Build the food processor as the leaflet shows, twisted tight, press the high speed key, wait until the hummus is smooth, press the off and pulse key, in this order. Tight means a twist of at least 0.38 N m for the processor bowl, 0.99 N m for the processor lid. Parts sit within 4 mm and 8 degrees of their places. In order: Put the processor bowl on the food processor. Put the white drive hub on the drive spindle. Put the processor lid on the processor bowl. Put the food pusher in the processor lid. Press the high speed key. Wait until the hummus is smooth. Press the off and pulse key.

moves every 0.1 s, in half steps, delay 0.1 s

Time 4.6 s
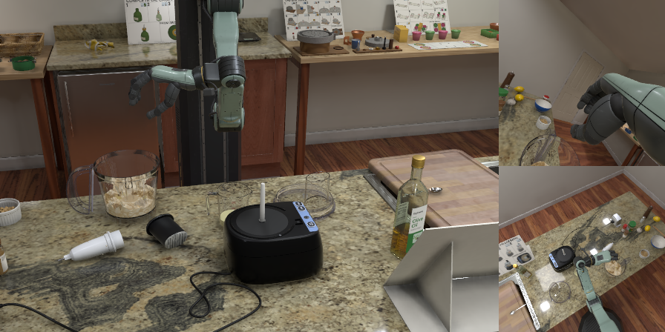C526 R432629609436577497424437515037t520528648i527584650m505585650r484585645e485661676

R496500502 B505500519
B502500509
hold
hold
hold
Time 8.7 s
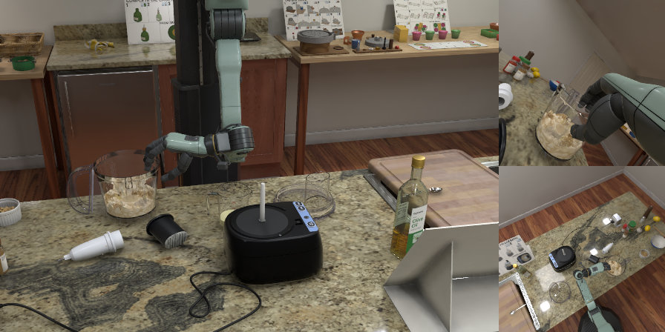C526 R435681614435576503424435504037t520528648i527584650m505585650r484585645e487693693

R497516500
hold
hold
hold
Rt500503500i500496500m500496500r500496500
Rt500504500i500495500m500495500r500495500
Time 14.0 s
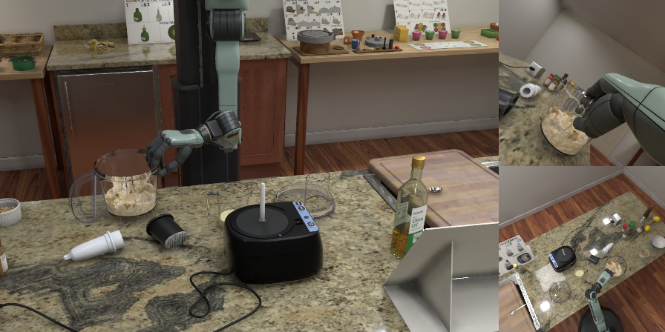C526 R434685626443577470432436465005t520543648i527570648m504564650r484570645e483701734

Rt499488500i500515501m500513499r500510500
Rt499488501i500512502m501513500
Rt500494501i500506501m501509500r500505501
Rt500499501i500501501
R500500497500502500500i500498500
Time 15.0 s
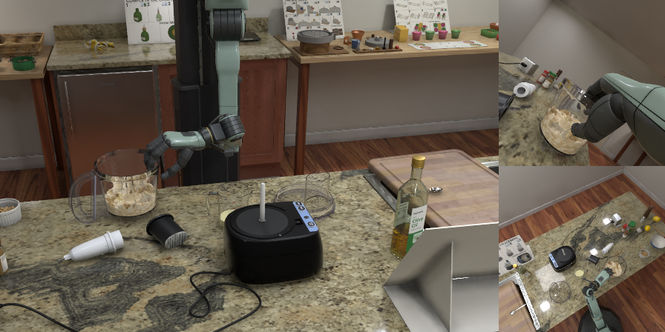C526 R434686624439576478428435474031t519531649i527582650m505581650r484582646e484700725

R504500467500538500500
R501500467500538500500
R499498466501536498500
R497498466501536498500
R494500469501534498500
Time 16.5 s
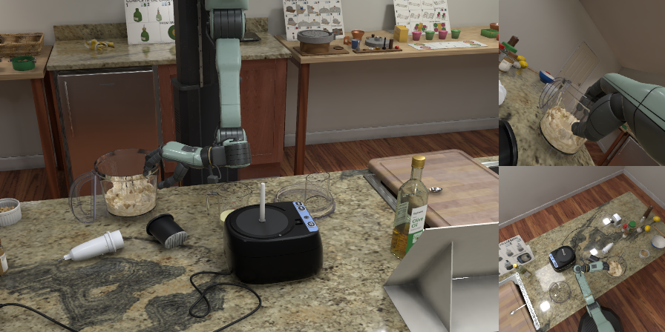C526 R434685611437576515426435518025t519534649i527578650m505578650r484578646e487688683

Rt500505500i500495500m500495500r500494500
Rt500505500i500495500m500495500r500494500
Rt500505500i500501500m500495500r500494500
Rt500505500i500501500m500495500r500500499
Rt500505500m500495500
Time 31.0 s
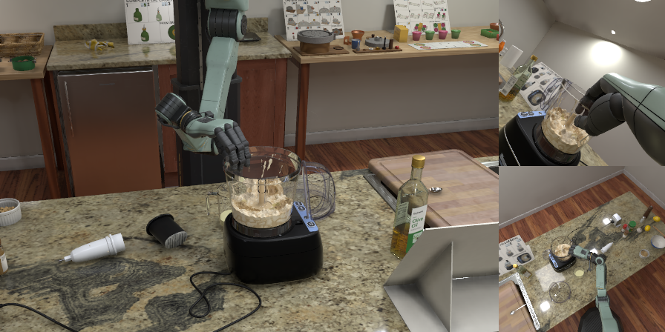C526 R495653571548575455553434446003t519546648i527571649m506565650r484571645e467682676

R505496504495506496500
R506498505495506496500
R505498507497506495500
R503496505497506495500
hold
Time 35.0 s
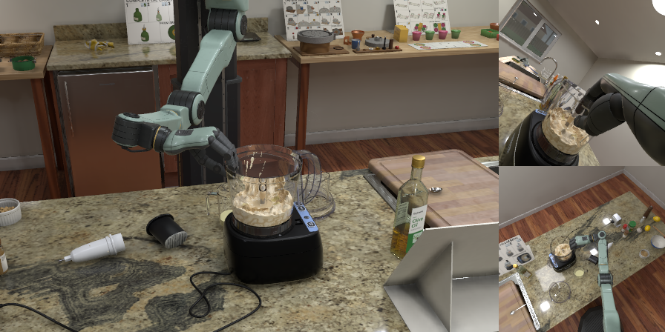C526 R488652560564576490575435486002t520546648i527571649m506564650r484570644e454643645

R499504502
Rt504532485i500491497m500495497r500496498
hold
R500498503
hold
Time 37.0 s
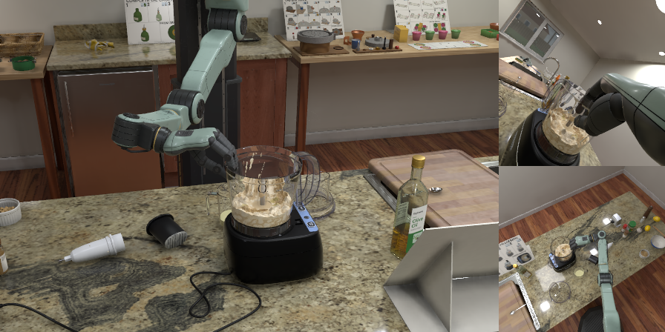C526 R488653560563577491576436488002t519547648i527571649m505565649r484570644e454642645

hold
hold
R499498502
hold
hold
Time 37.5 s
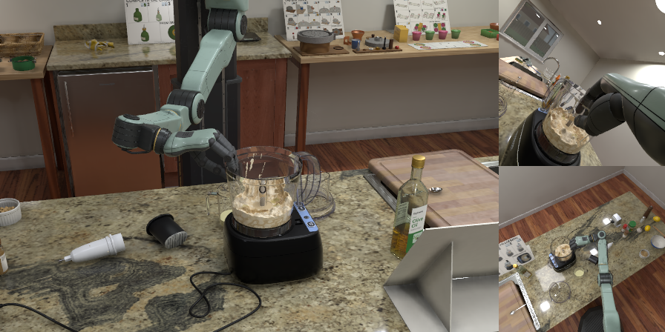C526 R488653560563577491576436488002t520547648i527571649m505565649r484570644e454642645

R501498506499508494500
R503498513499516494500
R505498519498518493500m500493497r500496498
R506498521498520493500
R508498519499522494500
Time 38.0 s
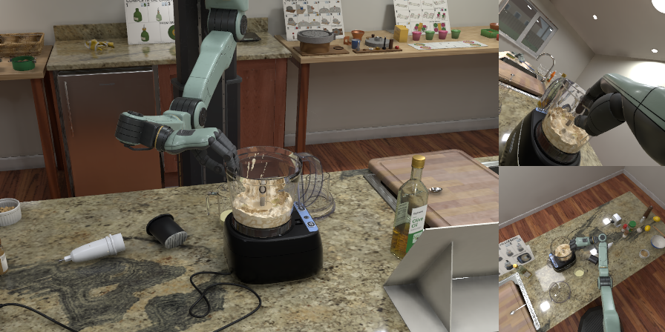C526 R489653562562577486574436481002t519547648i527571649m505565649r483571644e455652650

R508498519499522494500
R508498519497520495500
R509498518497520495500
R509498515497518495500
R507498513497514495500
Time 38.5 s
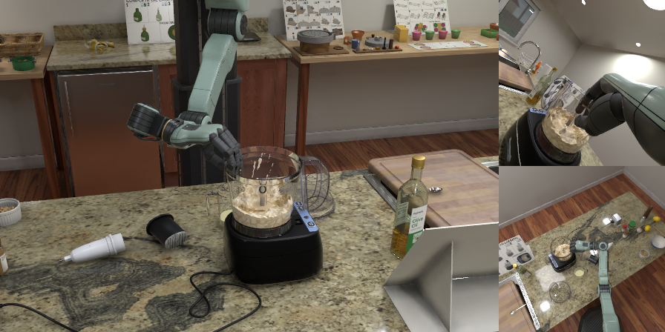C526 R491653566558577474569436466002t519547647i527571649m505565650r483572644e459666660

R504496511498512496500
R505496509498510496500t504530486m501492496
R505496509497510495500
R505496509497510495500
R505496509495510496500
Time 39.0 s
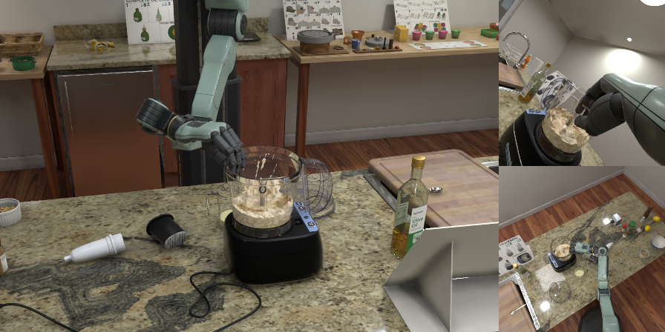C526 R492653568555577468564436458002t519547647i527571649m505565650r483572644e461672666

R505496509495508496500
hold
R504496508497502497500
hold
hold
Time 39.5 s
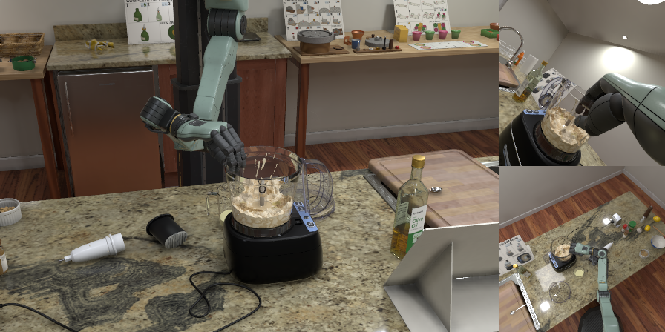C526 R492653569554577464561436454002t518547647i527571649m505566650r483573645e462675668

R505500504496500502500t504523491i500494499m501493497r500495498
Rt501508498i500498500m500498499r500498499
Rt500499500i500501500m500501500r500501500
hold
Rt500500499m500501500r500501500
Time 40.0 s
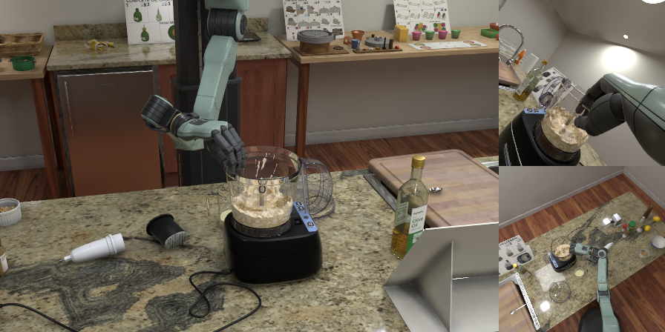C526 R492653569553577464562436454004t518546648i527572649m505567650r483574645e462675668

Rt501500500i500501500m500501500r500501500
Rt501498500i500503500m500503500r500503500
Rt502492500i500508500m500508500r500507500
Rt502487500i501514500m500512500r501510500
Rt501487501m500511500r501509500
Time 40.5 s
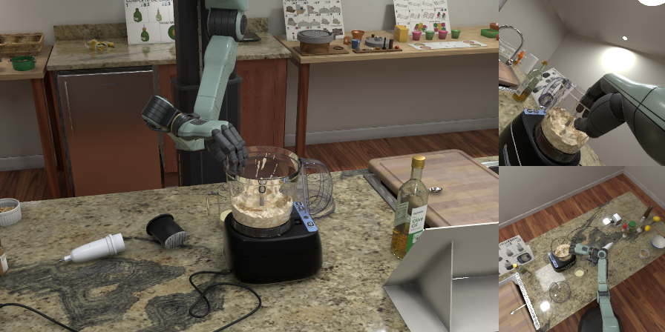C526 R493653569553576463562436455012t518542648i527576649m505570650r483578645e463675669

Rt500493501i500506501r501505500
Ri500500501r500501500
R500496500i500497501r500498500
R499478502i500497500
R497458503i500497500r500497500
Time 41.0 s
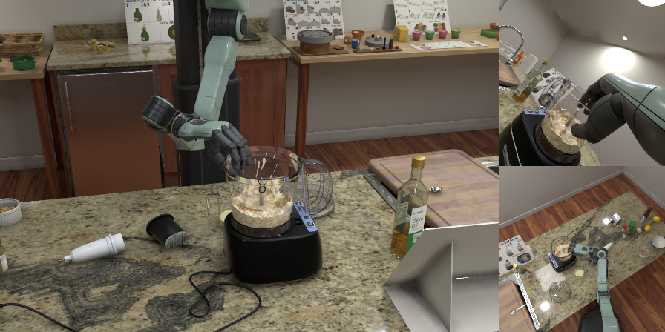C526 R493653569553576463562435455034t519530649i527586650m505581650r484586645e463675669

R493440505i500497500
R493430505
R493436505
R495450503
R497472500
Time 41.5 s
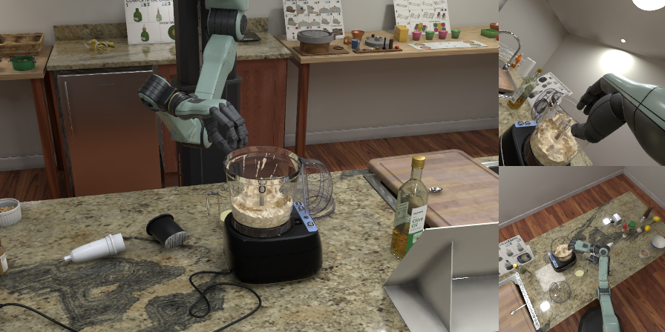C526 R492638570553576463562436455032t519530649i527582650m505581650r484583645e460669663

R500492500
hold
hold
hold
hold
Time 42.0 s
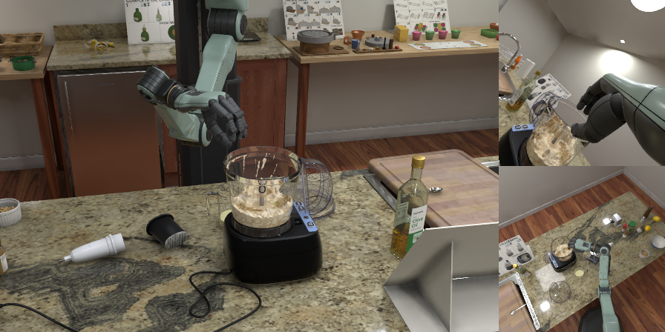C526 R491634570553576463562436455032t519530649i527582650m505581650r484583645e459668661

hold
R500502500
hold
hold
hold
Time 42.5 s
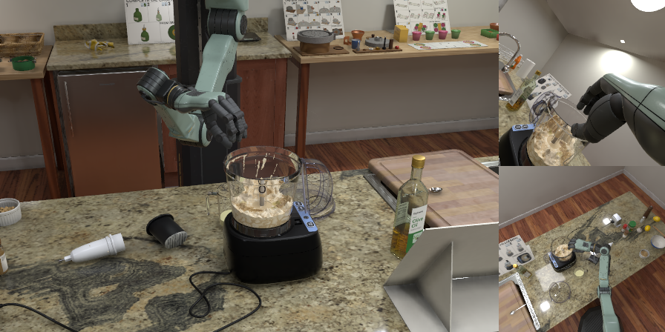C526 R491635570553576463562435455032t519530649i527582650m505581650r484583645e459668662

Rt500499500i500502500m500501500
Rt500490502i501513503m500507501r500494498
Rt500475502i502528502m501522502r501479484
Rt500464500i503533500m502532502r502466460
Rt501470498i503529496m503534499r502474448
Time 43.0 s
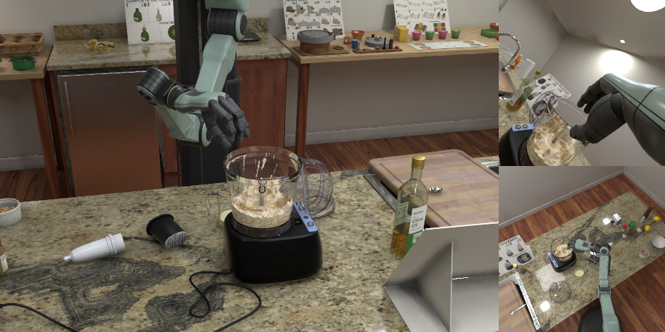C526 R491635570553576463562435455053t519520651i528596653m505590651r484574641e459668662

Rt501479496i502517496m502524497r502489455
Rr501498478
Rr501499492
Ri500501500r500500495
hold
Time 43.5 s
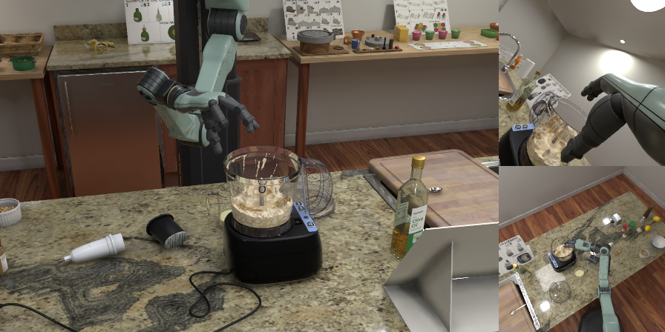C526 R491635570553576463562435455115t520487647i531625649m508625650r487548584e459668662

hold
hold
hold
hold
hold
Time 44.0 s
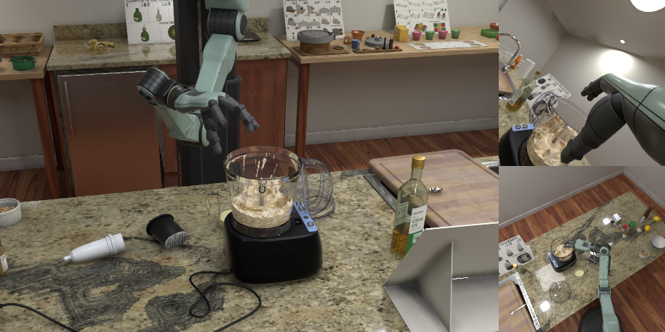C526 R491635570553576463562435455115t520487647i531625649m508626650r487548580e459668662

hold
hold
hold
R496500499502500501500t500502501i500499501m500499500
R476500498501504506500t500509501i500493501m500496500
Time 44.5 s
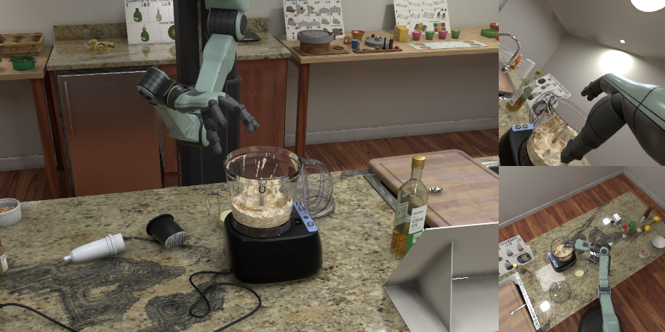C526 R491635570553576463562435455115t520487647i531625649m508626650r487548580e459668662

R453502495501510511500t500513501i500489501m500492500
R430508494503516515500t500514500i500489500m500490500
R414516492504518521500t500511500m500489500
R411530489504520524500t500511500i500495499m500489500
R415542485505522522500t500511500i500493499m500489500
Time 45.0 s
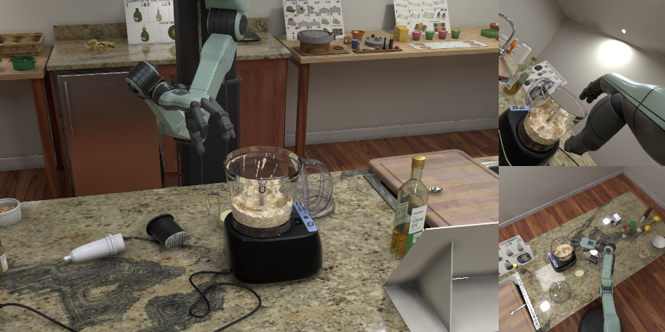C526 R476637569540583460564444448092t520503648i531612650m508615649r487548580e454666661

R422552485505522522500t500507500i500490500m500489500
R423558484504522524500t500505500i500489500m500489500
R429562483504520524500t500504500i500494500m500495500
R430566484504520524500i500495500m500496500
R430568484505520525500t500506500m500497500r500500499
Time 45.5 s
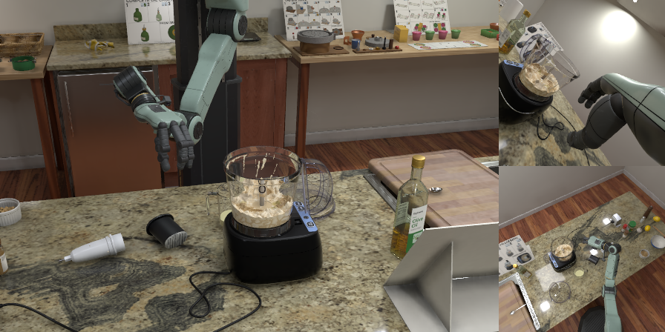C526 R453652564513590459562460433066t520514648i531599650m508598650r487548580e450667664

R429568486505520525500t500499500m500499500r500500501
R428566487505520525500t500503500i500498500m500498500r501500500
R428566490505520525500t500498500i500499500m500501500r500500501
R428564490506520528500
R427562492506518528500i500501500m500501500
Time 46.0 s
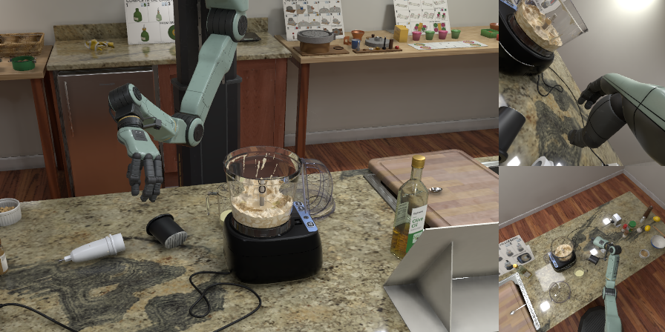C526 R431671561486592464555477420060t520517648i531596650m508596650r487548580e450670668

R423560494506518528500
R420556494504518529500
R423552494504518529500
R428550493503516525500
R447544493500510518500
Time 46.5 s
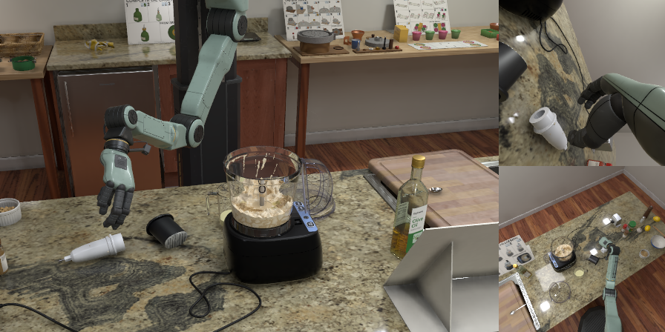C526 R408687560457587475544496410062t520516648i531597650m508597650r487548580e451672669

R469536493500506510500
R488520496
hold
R500498500499500502500
hold
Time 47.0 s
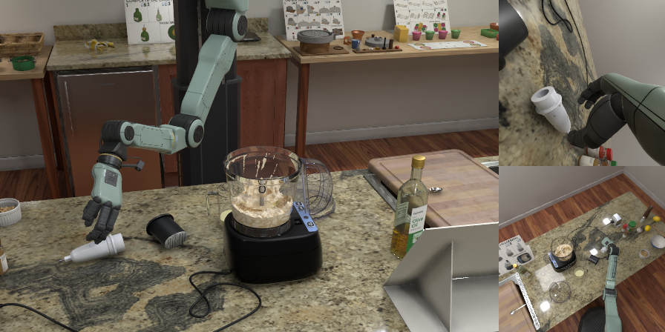C526 R400694559449583478539500408062t520516648i531597650m508597650r487548580e450672670

hold
hold
R493524496
R484548495
R482560493
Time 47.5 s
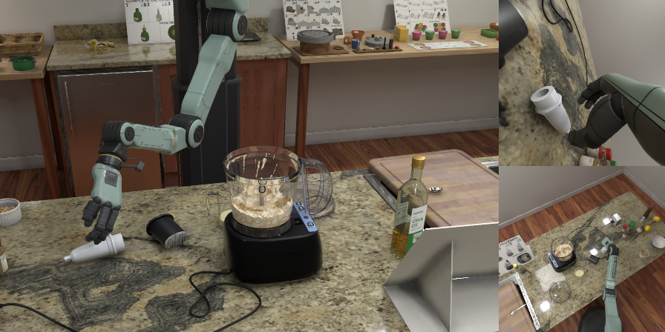C526 R399696558449583478539500408062t520516648i531597650m508597650r487548580e450672670

R485556493
R488548496
R491536495499500502500
R496518499
hold
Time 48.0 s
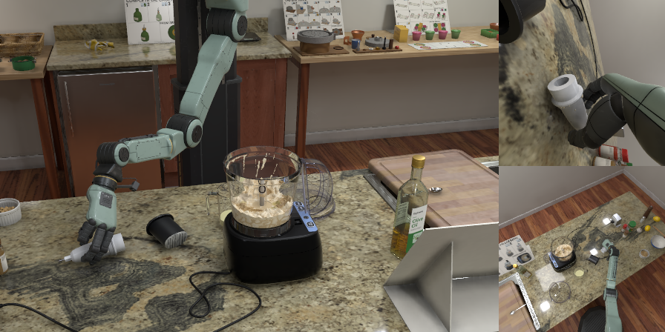C526 R395710557448583478539500408062t520516648i531597650m508597650r487548580e449672670

R500500500
hold
hold
Rt500502500i500498500m500499500
Rt500506500i500495500m500495500
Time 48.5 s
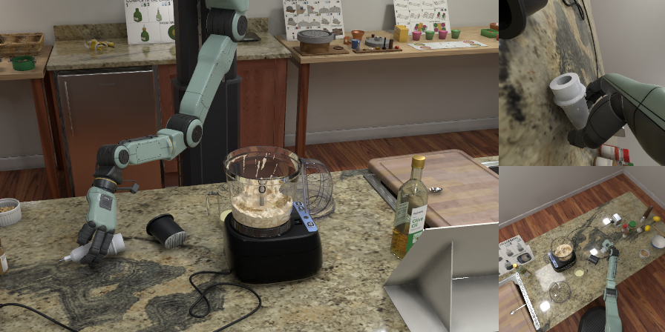C526 R394711557448582478539500408062t520516648i531597650m508597650r487548580e449672671

Rt500509500i500491500m500492500
Rt500511500i500490500m500489500
Rt500510500i500489500m500489500
Rt500509500i500489500m500489500
Rt500509500i500489500m500489500
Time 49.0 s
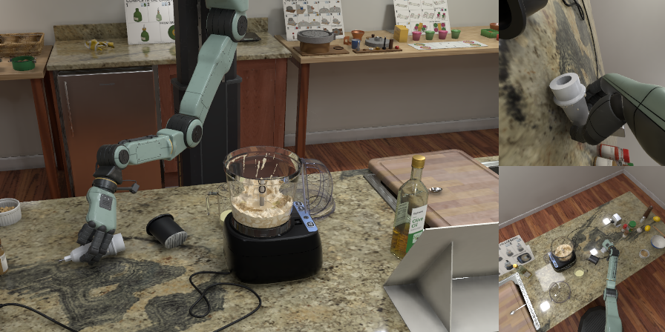C526 R394711557448582477539500408039t520527649i531585650m508586650r487548580e449672671

Rt500503499i500498499m500499499r500500499
Rt501516496i499494498m500495497r500500497
Rt503529491i498489496m500491495r500500496
Rt503531490i498486496m500487495
Rt503531490i498483495m499485495r500500496
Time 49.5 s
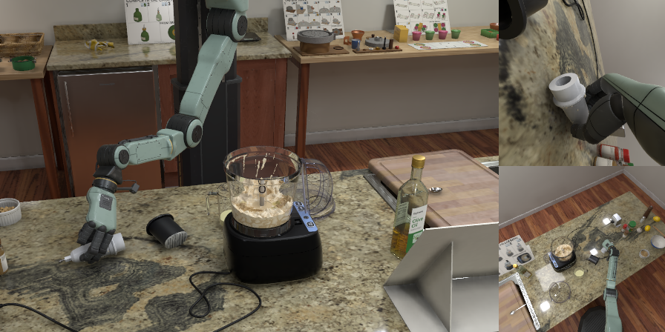C526 R394711557448582478539500408033t520530648i531582650m508582649r487548577e449672671

hold
Rr500500497
Rr500501497
R500496500
R500486500500506500500r500501497
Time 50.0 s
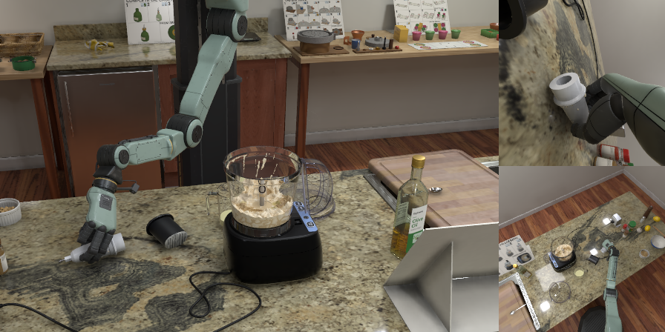C526 R395711557448582477539500408032t520530648i531582650m508581649r487549573e449672671

R500476500500512500500
R502480501500522500500r500501497
R502492501500530500500
R503500500500534500500
R501498498500534500500r500501499
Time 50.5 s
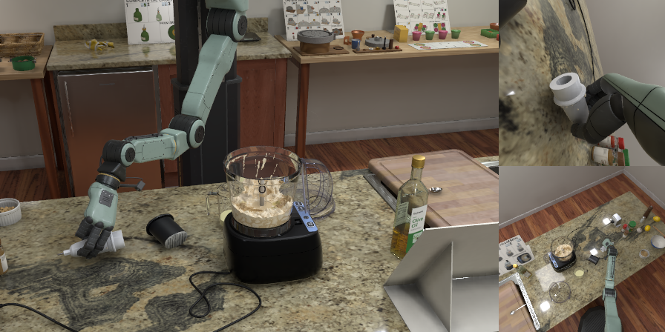C526 R394707557445583486524500403032t520530648i531582650m508581649r487550568e452672669

R500498500500534500500
R500498500502534501500
R500498500502534501500
R503498500500534500500
R503500500500536500500
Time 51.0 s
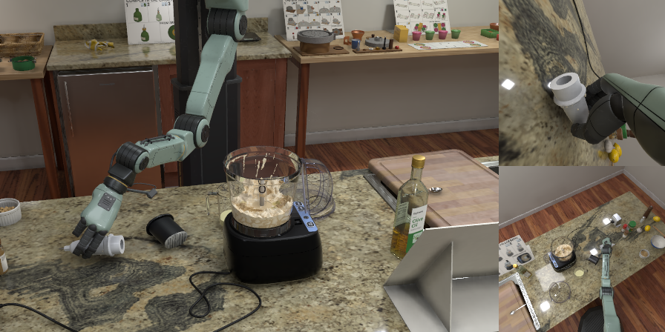C526 R394707558444583505492500400032t520530648i531582650m508581649r487551568e456670665

R503500500502536501500
R502500501502534501500
R502498501499534502500
R500498500499534502500
R501500498500532500500
